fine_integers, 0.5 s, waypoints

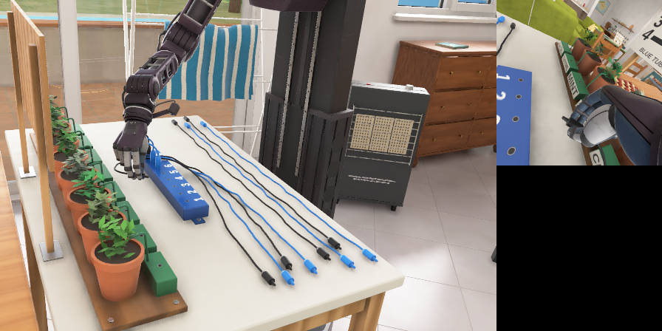R 489 8 63, -2 14 -99, 81 58 6, 10, tips 12 28 104, 19 50 105, 5 50 104, -8 35 48, -18 34 44. Base. Camera 1025 857 536, -66 -63 -40, -72 69 9
48876,763,6286,-13991,-27155,-1758,984,1234,2754,10416,1924,4959,10476,524,5036,10427,-800,3531,4842,-1796,3428,4358,0,0,0

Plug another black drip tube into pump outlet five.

48917,663,6762,-13870,-27191,-1593,0,1445,4244,9904,1824,4059,10176,520,4383,10145,-865,3654,4681,-1797,3528,4258,30,-72,-3
